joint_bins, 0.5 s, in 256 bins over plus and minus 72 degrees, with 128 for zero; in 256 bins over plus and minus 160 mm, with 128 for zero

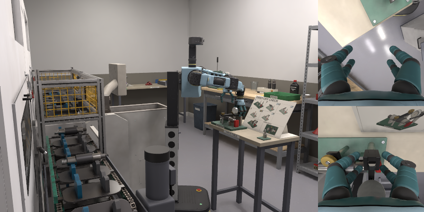R joints 82 -6 -101 64 -93 77 -48, 465 91 75, 0 0 -100, 47 -88 0, 46, tips 19 -31 131, 19 31 131, -19 30 131, -19 -29 131. L joints 114 81 -123 115 -91 80 -150, 406 367 147, 0 0 -100, -100 4 0, 81, tips 18 49 131, 19 -48 131, -19 -48 131, -19 48 131. Torso joints 813. Base. Camera -55 -2251 568, -7 98 -18, 100 7 -1

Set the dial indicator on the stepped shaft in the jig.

134 130 132 133 131 134 130 99 128 128 128 128 126 128 128 127 128 128 128 128 128 128 128 128 128 128 128 185 128 128 128 128 128 128 128 128 128 128 128 128 128 128 128 128
